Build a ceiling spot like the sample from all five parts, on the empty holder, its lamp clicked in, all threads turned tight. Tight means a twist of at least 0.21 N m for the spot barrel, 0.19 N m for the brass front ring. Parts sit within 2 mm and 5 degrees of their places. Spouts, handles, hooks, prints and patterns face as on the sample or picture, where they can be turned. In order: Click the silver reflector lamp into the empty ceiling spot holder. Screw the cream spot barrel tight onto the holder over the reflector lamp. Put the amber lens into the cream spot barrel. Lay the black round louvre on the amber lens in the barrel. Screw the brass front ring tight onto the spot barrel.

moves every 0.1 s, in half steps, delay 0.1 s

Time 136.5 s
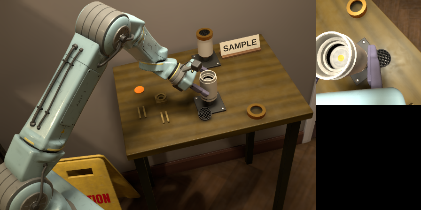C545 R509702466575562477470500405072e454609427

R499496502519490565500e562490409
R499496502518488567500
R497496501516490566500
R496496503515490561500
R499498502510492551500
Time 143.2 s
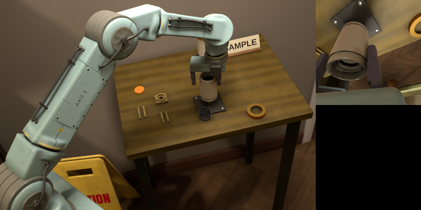C545 R517700474500600500599500486066e456617431

R504498514500450500500
R497500521500420500500
R493502526500400500500
R486502529501390503500
R482500524501390503500
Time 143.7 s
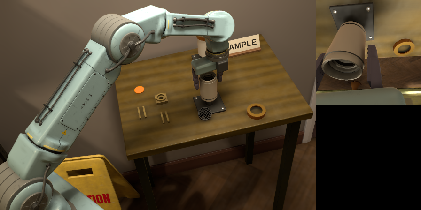C545 R517700478500600500590500543066e459619430

R475500520500388500500
R471500516500388500500
R470500509501390503500
R470500501501388503500
R469498494500388500500e509480471
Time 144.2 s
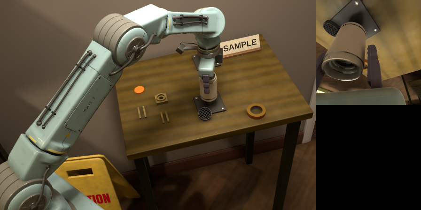C545 R510701483499600500499500600066e461617426

R469498490500390500500
R475500484501390503500
R478500478501390503500
R482500474502392501500
R488500473502392501500
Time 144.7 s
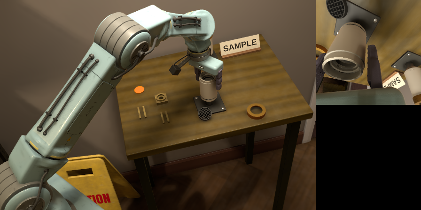C545 R503700479500600500418500558066e464613418

R494500469500392500500
R501500469500392500500
R507500472499396502500
R512500475501400503500e533510457
R514500478501402503500e535514458
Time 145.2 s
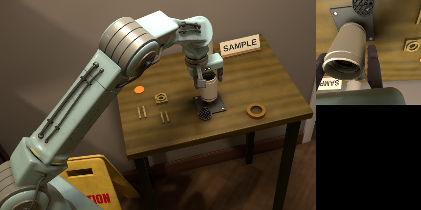C545 R503700471500600499408500461066e469610408

R521500479502404501500e528514465
R520502488500414500500e522516478
R519502495500430500500
R515500502500454500496
R508500507500480500500
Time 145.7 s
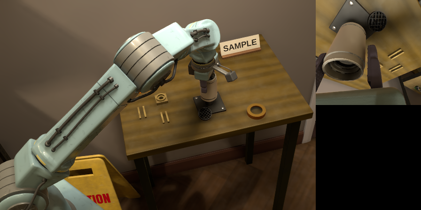C545 R507700467500600500467500406066e476614401

hold
hold
hold
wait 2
R500500500500500500460
R500500500500500500460
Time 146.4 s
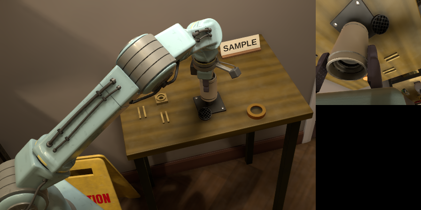C545 R508700468500600500475500403062e476616401

R500500500500500500460
R500500500500500500460
R500500500500500500490
R500500500500500500490
R497500501500514500490
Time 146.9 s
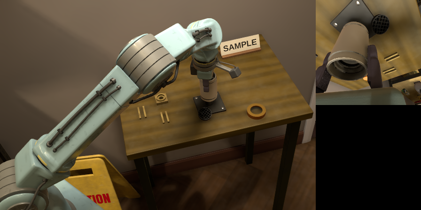C545 R508700468500600500475500403053e476616401

R492500502500536500500
R488500505500560500500e480484519
R485500510500582500500e470480529
R483500514500594500500
R486500517498600499500
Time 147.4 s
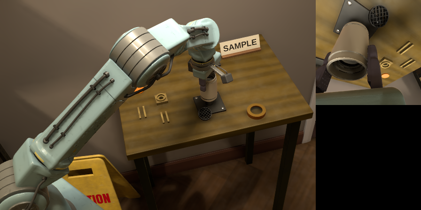C545 R505700470500600500431500428053e471612406

R489500519498604499500
R495500522498604499500
R499500522498608499500
R505500523498610499500
R510500524499614497500
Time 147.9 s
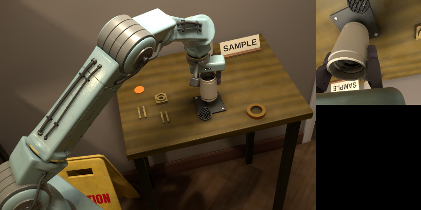C545 R503700475499600500400499507053e466611414

R516500520499614497500
R520500518499614497500e490516531
R523500513497612496500
R526500507496612498500
R529500502496614498500
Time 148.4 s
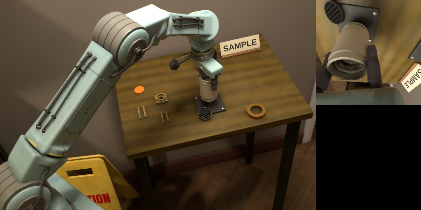C545 R507701481499600501458499591053e462614423

R529500498497614496500
R527500492496612498500
R526500487496610498500
R522498480496614498500
R519498478496612498500
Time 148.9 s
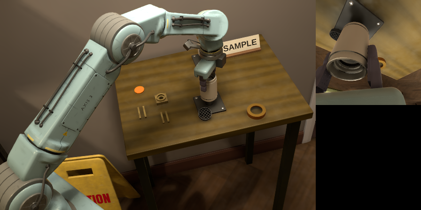C545 R514701480500600501560499580053e459618429

R514498475497612501500e490500510
R508498473497608501500e488496509
R504498477498592499500e486494508
R501498482498566499500
R501498489498538499500
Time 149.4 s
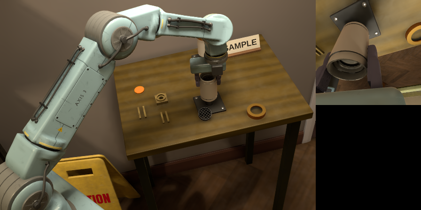C545 R516701474500600500600500494053e455617432

hold
R504498497500502500500
hold
R500500500
hold
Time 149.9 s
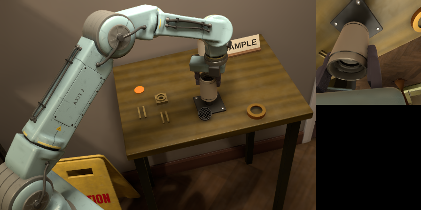C545 R516701473500600500597500476053e454617433

hold
hold
R500500500500500500500
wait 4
R500500500500500500513
hold
hold
hold
R503500499
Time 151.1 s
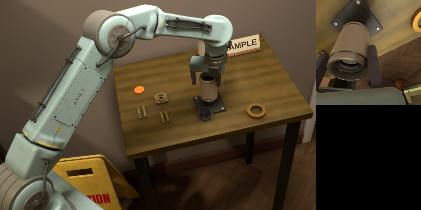C545 R516701473500600500597500476066e454617433

R509498496
R513498498500486500500
R510500508500464500500
R503502520499436502500
R497500526499408502500
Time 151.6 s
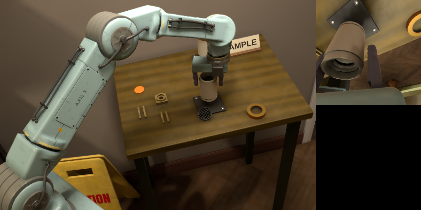C545 R518701474500600500600500494066e457619432

R491500529500392500500
R486500529502388501500
R481502526501386503500
R475502520499386502500
R471500516500384500500
